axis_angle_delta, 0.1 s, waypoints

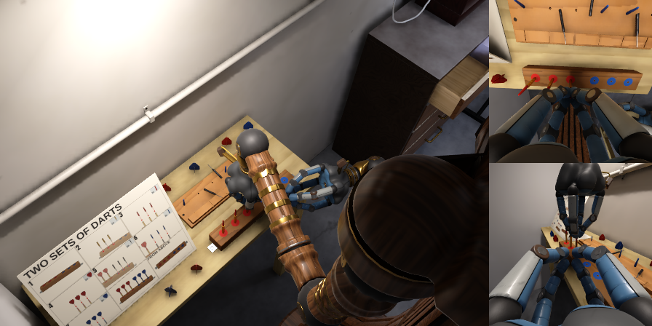R 443 -77 110, 42 91 -2, 64 -31 -71, 15, tips 0 -17 179, 17 0 179, 0 17 179, -17 0 179. L 519 36 125, 0 0 -100, 74 -67 0, 0, tips 0 8 180, 8 0 180, -1 -10 180, -10 0 179. Base. Camera 46 575 1431, 37 -40 -84, -70 -71 3

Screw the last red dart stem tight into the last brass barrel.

right position: 0.0 0.0 0.0; rotation: -0.20 0.38 -0.90 0.7; gripper: 1.5; index: 0.0 0.0 0.0; middle: 0.0 0.0 0.0; ring: 0.0 0.0 0.0
left position: -0.1 0.1 -0.3; rotation: 0.06 -0.01 -1.00 1.5; thumb: -0.2 -1.1 -0.6; index: -1.4 0.0 -0.8; middle: 0.2 1.9 -1.2; ring: 1.6 0.1 -1.0
base: 0.0 0.0 0.0
